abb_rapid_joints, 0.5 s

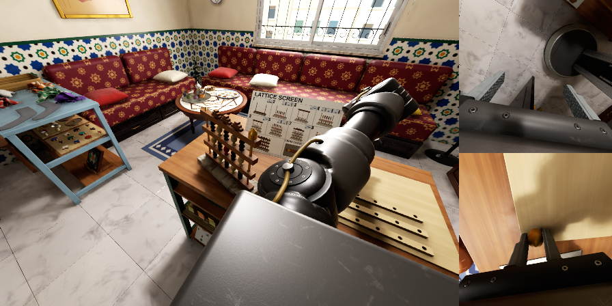R joints 65 115 -123 48 -48 43 32, -103 -860 804, 0 0 -100, -7 100 0, 26. L joints 140 8 -122 129 -42 25 130, 376 87 974, 0 0 -100, -98 -22 0, 110. Torso joints 633. Base. Head -62 40. Camera 90 -75 1338, 36 -68 -64, -88 -47 0
T_ROB_R: MoveAbsJ [64.8,115.3,-122.9,48.1,-48.5,43.1,32.4], vmax, fine, tool0;
T_ROB_R: g_MoveTo 26.5;
T_ROB_L: MoveAbsJ [139.5,8.2,-122.1,128.8,-42.2,25.2,130.2], vmax, fine, tool0;
T_ROB_L: g_MoveTo 110.0;
Set_torso [632.5];
Set_base [0.0,0.0,0.0];
Set_head [-61.7,39.9];

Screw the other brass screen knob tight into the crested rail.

T_ROB_R: MoveAbsJ [47.2,119.8,-109.7,52.1,-49.1,49.5,21.9], vmax, fine, tool0;
T_ROB_R: g_MoveTo 0.0;
Set_head [-61.6,39.9];
